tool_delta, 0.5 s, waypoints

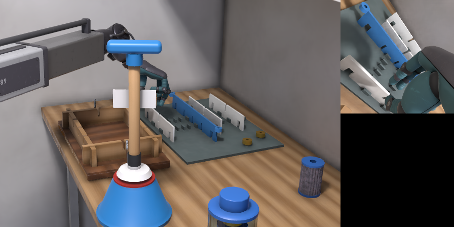R -33 597 1592, 11 97 -23, 91 0 41, 19, tips 15 31 122, 23 64 123, 7 65 123, -9 32 78, -18 32 70. Base. Camera 683, 1 37 93, 100 -2 0

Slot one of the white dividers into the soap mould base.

R506505533500500500500t500500500i500500500m499499500r500499499l501500500 B500500500
